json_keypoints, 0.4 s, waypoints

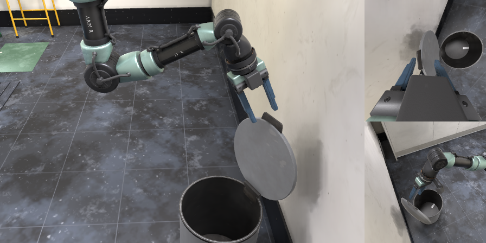R 82 387 657, 3 43 -90, 25 -88 -41, 50. Camera 738 157 1138, -79 3 -61, 4 100 0
{"arm": {"points": [78.8, 334.8, 765.1, 73.7, 417.5, 671.4, 91.1, 356.2, 642.5]}}

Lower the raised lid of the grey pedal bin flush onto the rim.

{"arm": {"points": [58.3, 332.7, 755.7, 43.3, 419.0, 666.6, 72.5, 363.5, 635.5]}}
